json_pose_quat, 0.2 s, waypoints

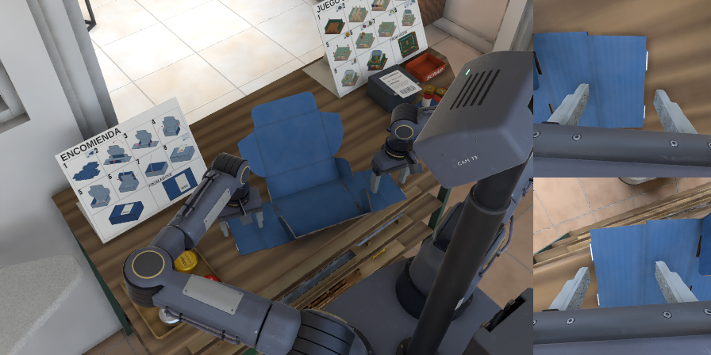R 368 -309 30, 1 6 -100, 20 98 6, 80. L 487 90 31, -2 -5 -100, 37 93 -5, 80. Base. Camera -222 480 1150, 55 -36 -76, -59 -81 -3
{"right": {"position": [0.368, -0.309, 0.030], "rotation": [0.003, 0.102, 0.994, 0.028], "gripper": 0.080}, "left": {"position": [0.487, 0.090, 0.031], "rotation": [0.004, -0.189, -0.982, 0.027], "gripper": 0.080}, "base": [0.000, 0.000, 0.000]}

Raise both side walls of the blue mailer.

{"right": {"position": [0.371, -0.310, 0.027], "rotation": [0.002, 0.097, 0.995, 0.028]}, "left": {"position": [0.486, 0.089, 0.028], "rotation": [0.004, -0.185, -0.982, 0.027]}}
